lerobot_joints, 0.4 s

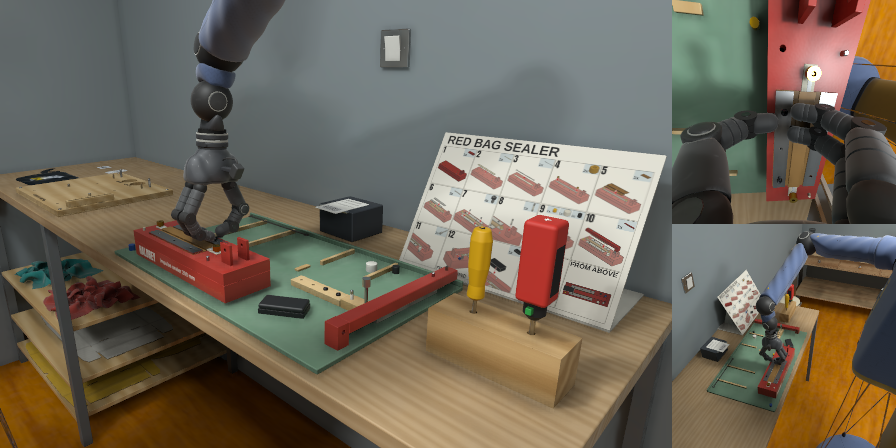R joints 83 18 -115 105 -67 -9 -15, 594 0 80, -8 -3 -100, -98 -20 8, 12, tips 0 -18 158, 15 17 161, -15 15 160. Torso joints 899. Camera 260 -917 406, 54 79 -30, 82 -57 0
{"j1.pos": 82.9, "j2.pos": 17.7, "j3.pos": -115.4, "j4.pos": 105.1, "j5.pos": -66.9, "j6.pos": -9.3, "j7.pos": -15.1, "grip.pos": 8, "thumb_x.pos": 0.0, "thumb_y.pos": -18.4, "thumb_z.pos": 158.5, "index_x.pos": 15.2, "index_y.pos": 17.0, "index_z.pos": 160.6, "middle_x.pos": -15.2, "middle_y.pos": 15.0, "middle_z.pos": 159.5, "t1.pos": 899.2}

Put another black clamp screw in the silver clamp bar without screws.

{"j1.pos": 83.0, "j2.pos": 17.8, "j3.pos": -115.4, "j4.pos": 105.3, "j5.pos": -66.9, "j6.pos": -9.3, "j7.pos": -15.0, "grip.pos": 10, "thumb_x.pos": 0.0, "thumb_y.pos": -19.8, "thumb_z.pos": 158.4, "index_x.pos": 15.2, "index_y.pos": 18.3, "index_z.pos": 159.7, "middle_x.pos": -15.2, "middle_y.pos": 17.8, "middle_z.pos": 160.3, "t1.pos": 899.2}
